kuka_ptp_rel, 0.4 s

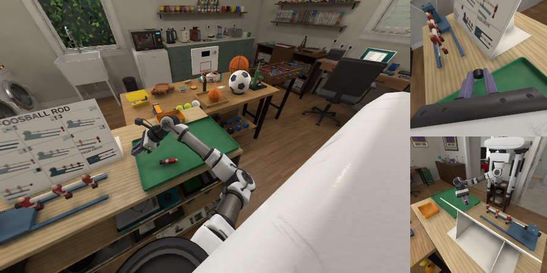R joints 73 61 -71 107 -80 73 -39, 758 -32 81, 34 73 -59, 91 -42 -1, 22. Torso joints 619. Base. Camera 237 -49 556, 59 -43 -68, -59 -81 0

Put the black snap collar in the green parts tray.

PTP_REL {A1 0.43, A2 -1.42, A3 -1.33, A4 -4.07, A5 -9.43, A6 -6.76, A7 6.19}
GRIP(0.0)
